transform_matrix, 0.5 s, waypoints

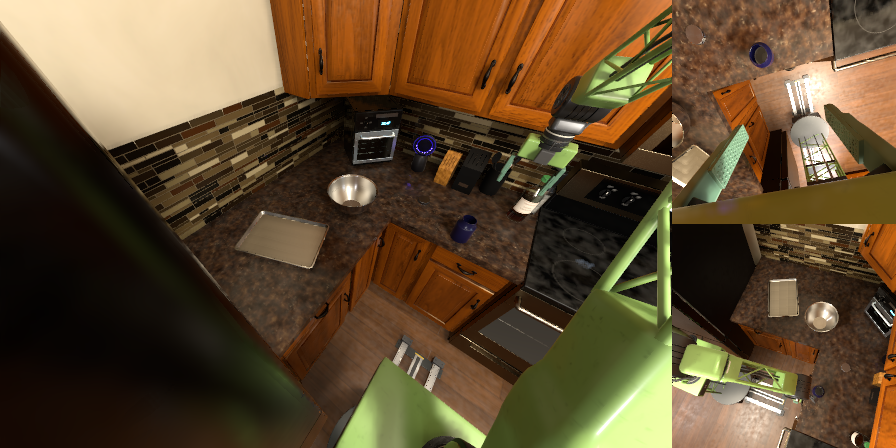R 800 128 429, 0 0 -100, 0 -100 0, 104. Base. Camera 2 243 865, 53 41 -74, 61 -79 0
matrix: 1.000 0.000 0.000 0.800 0.000 -1.000 0.000 0.128 0.000 0.000 -1.000 0.429; gripper: 0.104
base: 0.000 0.000 0.000

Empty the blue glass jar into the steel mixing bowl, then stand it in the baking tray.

matrix: 0.999 0.010 0.043 0.809 0.009 -1.000 0.011 0.131 0.043 -0.010 -0.999 0.407
